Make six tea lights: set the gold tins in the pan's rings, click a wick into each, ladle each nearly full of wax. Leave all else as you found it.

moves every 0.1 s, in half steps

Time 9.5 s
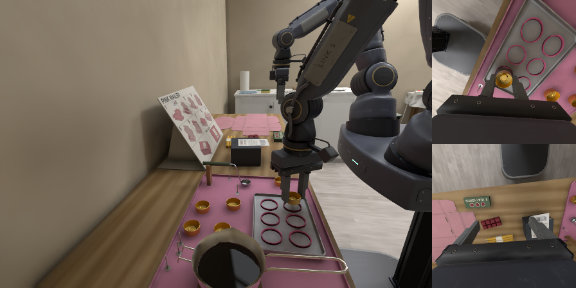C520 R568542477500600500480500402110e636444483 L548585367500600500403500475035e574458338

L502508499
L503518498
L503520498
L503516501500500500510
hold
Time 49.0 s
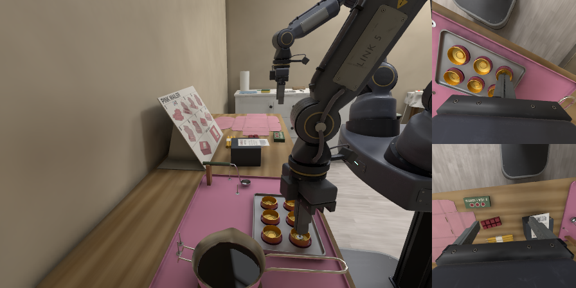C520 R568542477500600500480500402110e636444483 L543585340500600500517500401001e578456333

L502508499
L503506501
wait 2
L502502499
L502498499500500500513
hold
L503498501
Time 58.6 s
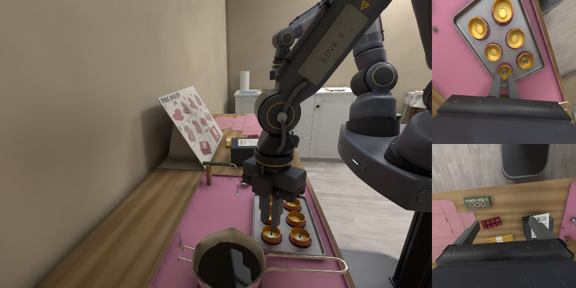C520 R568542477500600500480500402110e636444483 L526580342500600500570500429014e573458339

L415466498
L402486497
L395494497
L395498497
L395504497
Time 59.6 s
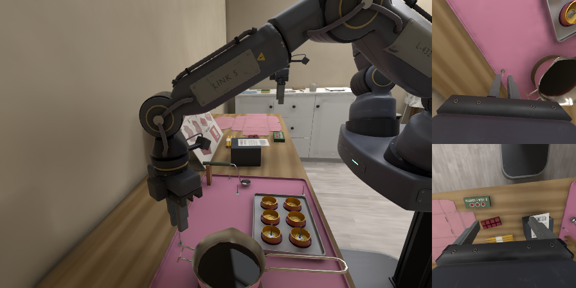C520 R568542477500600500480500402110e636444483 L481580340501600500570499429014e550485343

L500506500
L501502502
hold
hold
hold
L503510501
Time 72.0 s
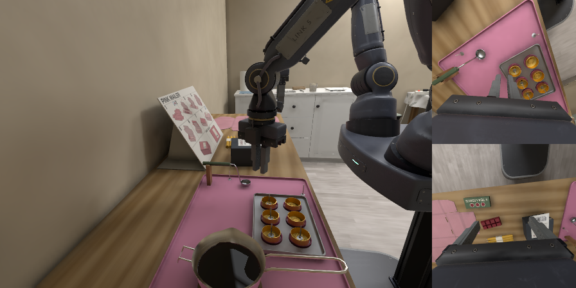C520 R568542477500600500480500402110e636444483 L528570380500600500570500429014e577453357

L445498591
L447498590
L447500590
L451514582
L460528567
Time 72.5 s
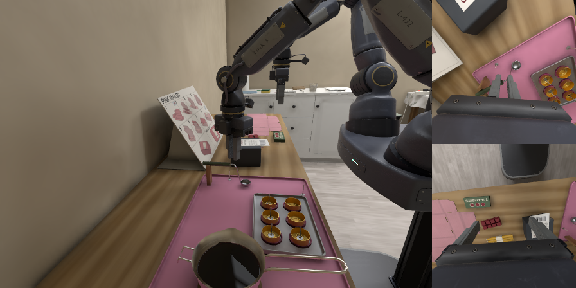C520 R568542477500600500480500402110e636444483 L513572404501600500570499429014e568463373

L476542540
L493550512
L501538497
L502520496
hold
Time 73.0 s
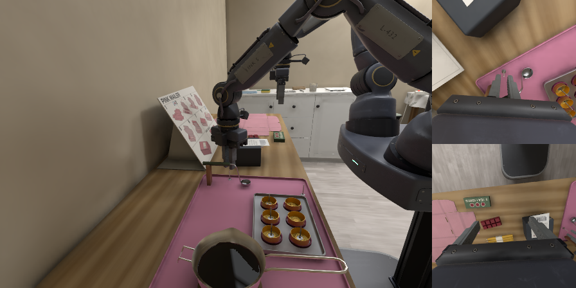C520 R568542477500600500480500402110e636444483 L511581407500600500570500429014e562471378

L502502499
hold
hold
hold
L502510499
L502522499
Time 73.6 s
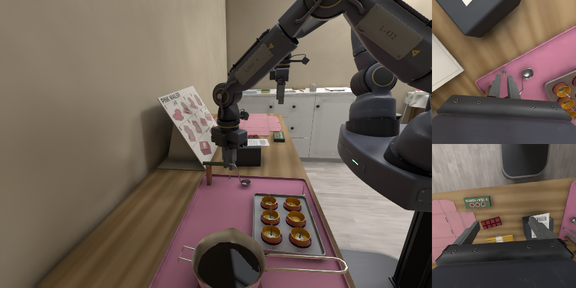C520 R568542477500600500480500402110e636444483 L511582408500600500570500429014e562472378

L502526499
L502524499
L502514499
hold
hold
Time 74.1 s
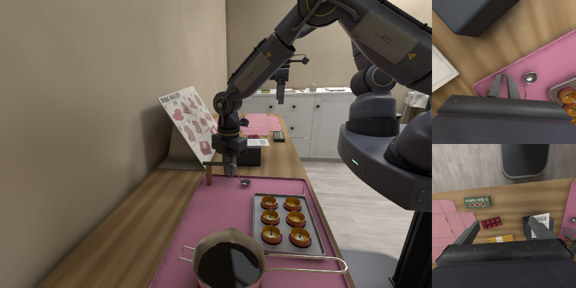C520 R568542477500600500480500402110e636444483 L511588408500600500570500429014e560475379

L501498497501500502486
hold
L503498498500500500500
hold
hold
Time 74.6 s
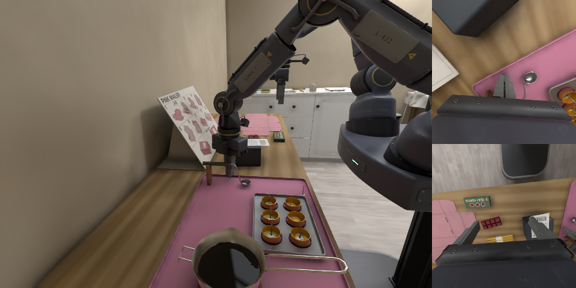C520 R568542477500600500480500402110e636444483 L511587407500600500570500429001e560474379

hold
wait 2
L500484500
L502466499
L502438496
L508418490
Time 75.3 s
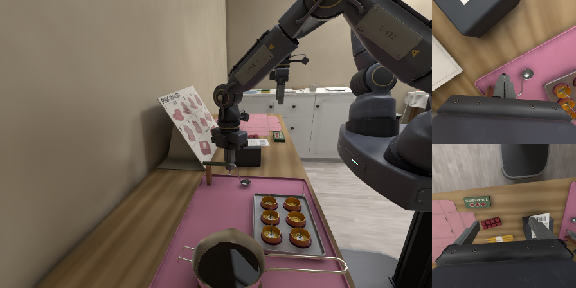C520 R568542477500600500480500402110e636444483 L511580407500600500570500429001e563470378

L528424470
L550448445e540446448
L564472429
L570490425
L574498420
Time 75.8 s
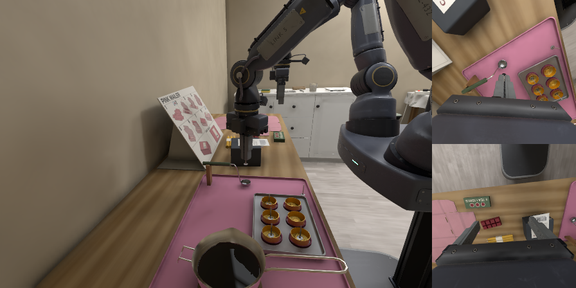C520 R568542477500600500480500402110e636445483 L524568393499600500570501429001e575456365

L573500421
L573500421
L571502422
L566518426
L558536438
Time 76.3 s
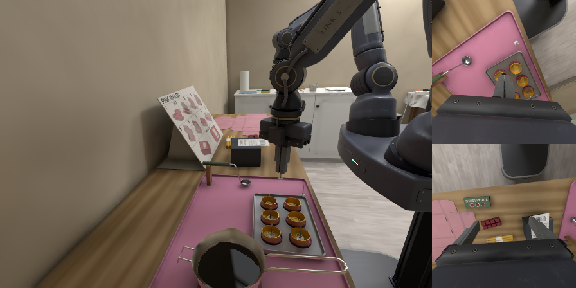C520 R568542477500600500480500402110e636445483 L544570372499600500570501429001e586448351

L537550461
L515552483
L504536495
L501520502
L501508502
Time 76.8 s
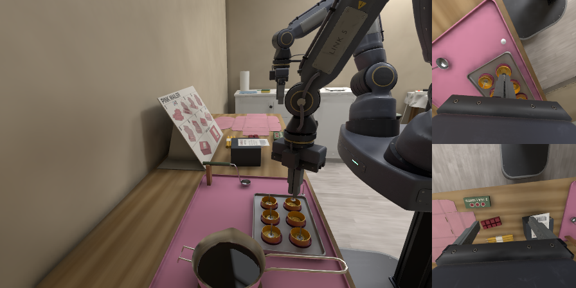C520 R568542477500600500480500402110e636445483 L549581367500600500570500429001e580452353

hold
hold
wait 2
L502510499
L502518499
L502518499
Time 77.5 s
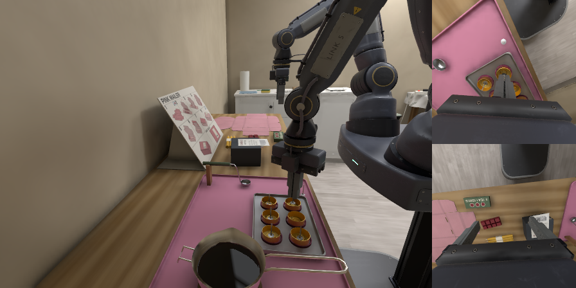C520 R568542477500600500480500402110e636445483 L549583367500600500570500429001e577453354

L502514499
L502512499
L502510499
hold
hold
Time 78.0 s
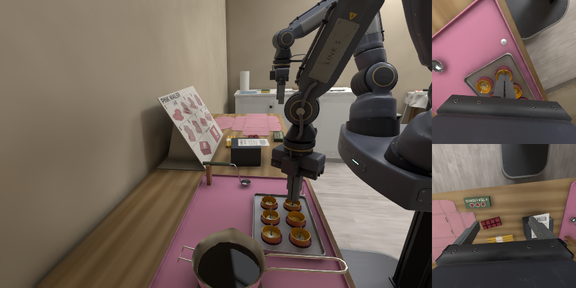C520 R568542477500600500480500402110e636444483 L548585367500600500570500429001e576454355

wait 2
L502504499
L502498499500500500513
hold
L502498499
hold
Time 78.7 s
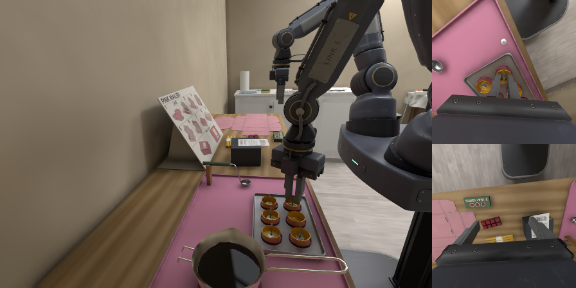C520 R568542477500600500480500402110e636445483 L548585367500600500570500429014e576454355

hold
L502498499
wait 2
L502488499
L504476502
L519470518
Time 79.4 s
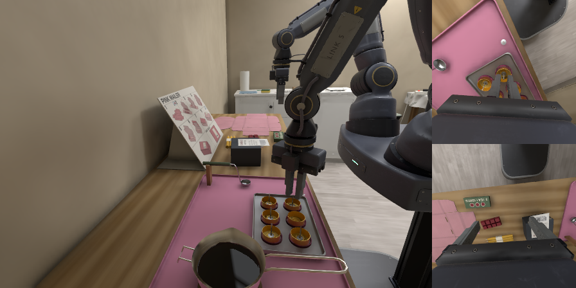C520 R568542477500600500480500402110e636445483 L549583367500600500570500429014e578453354

L534472537
L547484553
L550496558
L541506545
L526512528
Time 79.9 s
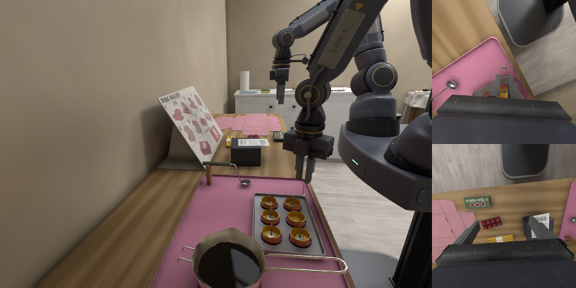C520 R568542477500600500480500402110e636445483 L560580381500600500570500429014e585449362

L513512513
L506508506
L503504501
hold
hold
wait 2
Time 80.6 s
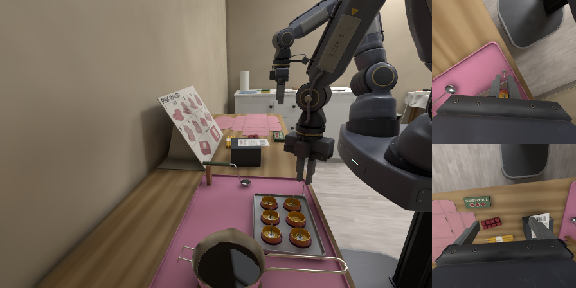C520 R568542477500600500480500402110e636445483 L561582382500600500570500429014e584450365

L503510498
L502522496
L502528496
L502524499
L502514499
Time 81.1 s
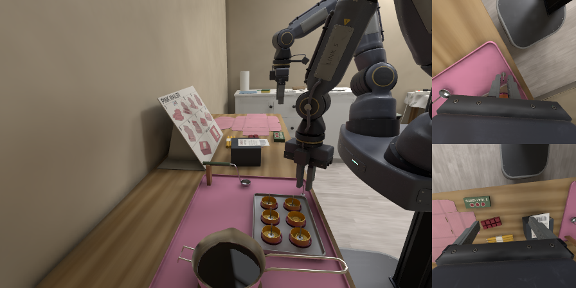C520 R568542477500600500480500402110e636445483 L561587382500600500570500429014e579453368

hold
hold
L502498499500500500486
hold
hold
hold
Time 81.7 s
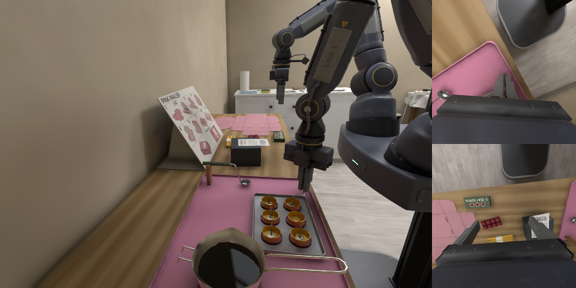C520 R568542477500600500480500402110e636445483 L561588381500600500570500429002e579454369

hold
hold
L502488499
L498476494
L488464474
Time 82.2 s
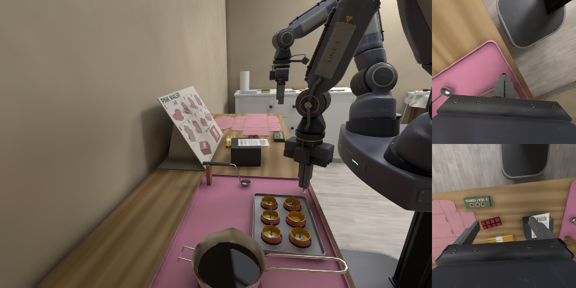C520 R568542477500600500480500402110e636445483 L560584381500600500570500429001e581452367

L475460452
L465472432
L459486419
L459496419
L461502425
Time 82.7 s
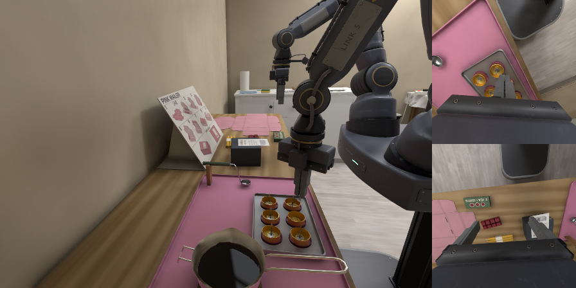C520 R568542477500600500480500402110e636445483 L550579361500600500570500429001e583450350

L472506442
L482506462
L490506481
L497504492
L501502497
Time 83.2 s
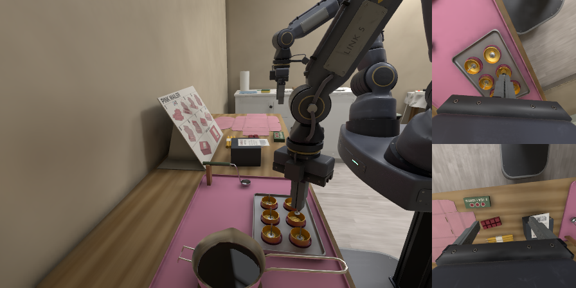C520 R568542477500600500480500402110e636445483 L546581353500600500570500429001e580452345

hold
hold
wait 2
L500510500
L500520500
L500520500
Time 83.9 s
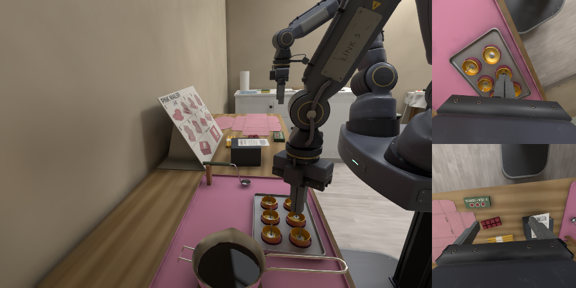C520 R568542477500600500480500402110e636445483 L546584353500600500570500429001e578454345

L500514500
L502510499
L502510499
hold
hold
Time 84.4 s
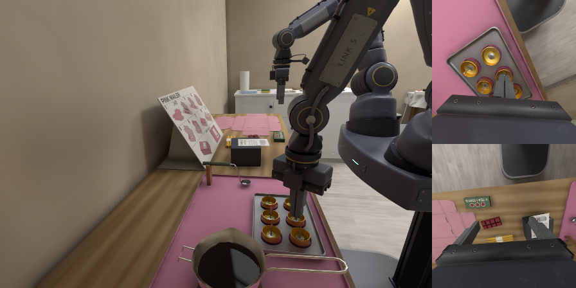C520 R568542477500600500480500402110e636444483 L546586353500600500570500429001e575455346

L502502499
L502498499500500500513
hold
hold
hold
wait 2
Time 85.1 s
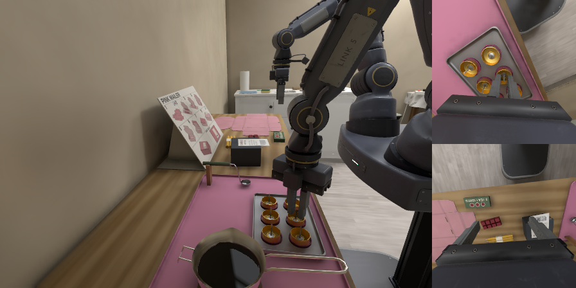C520 R568542477500600500480500402110e636445483 L546586353500600500570500429014e576455346

hold
hold
L502484499e512492490
L501468502500502500500e525484484
L496448508501512497500
L488436518503524493516
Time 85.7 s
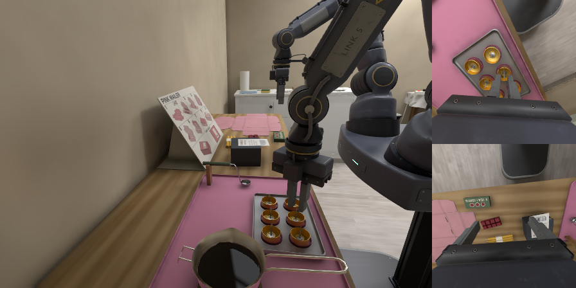C520 R568542477500600500480500402110e636444483 L545579354501600500567499426014e581452343

L475444535503530491500
L462462549502532489500
L453478560502534489500
L451488563504534488500
L451496563504532488500
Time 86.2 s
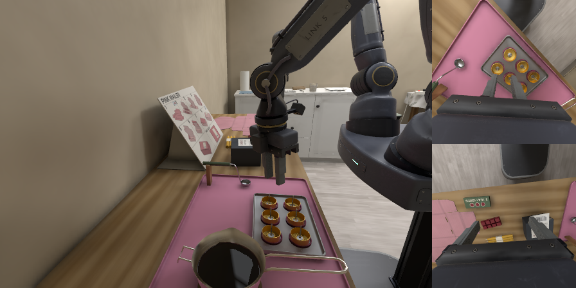C520 R568542477500600500480500402110e636444483 L536570366510599501544496410030e577454345

L451498561503532491500
L450498562503532491500
L450498562503532491500
L450500562503532491500
L450500559503532491500
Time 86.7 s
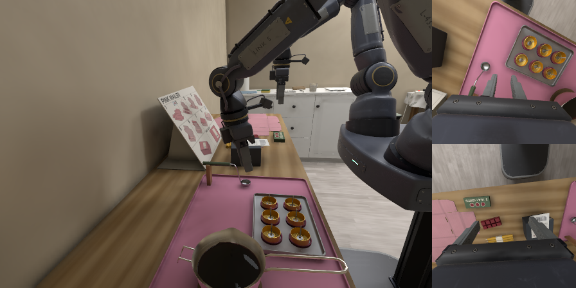C520 R568542477500600500480500402110e636444483 L520570384522598499512496401030e563465355

L449498560503532491500
L451498561503532491500
L461498550503526491500
L469498537503520493500
L480498520501512497500
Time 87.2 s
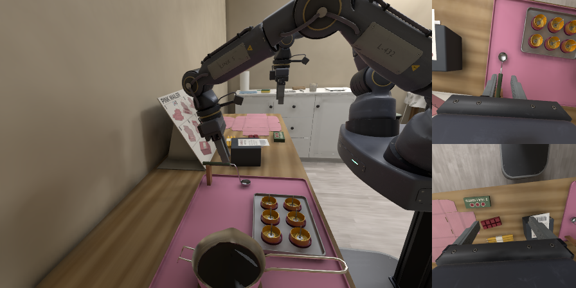C520 R568542477500600500480500402110e636444483 L508569398530595495487499401030e553481366

L490498511500506500500
L498500504
L500500500
hold
hold
L502498499500502500500
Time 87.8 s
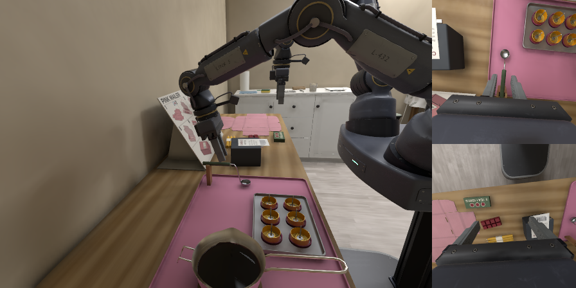C520 R568542477500600500480500402110e636444483 L506569400530595494483500402030e552483368

hold
hold
hold
L503506498
L508514497
L509522496
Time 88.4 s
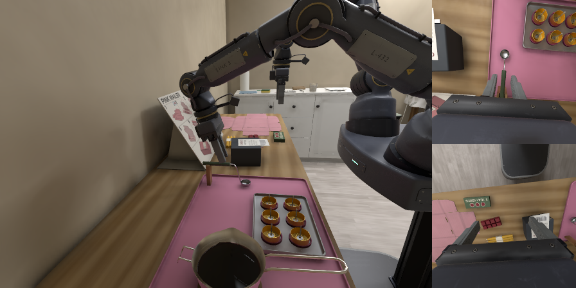C520 R568542477500600500480500402110e636444483 L507571400530595494482499402030e551483368

L512528497
L511524498502502499500
L508516497
L504508499
hold
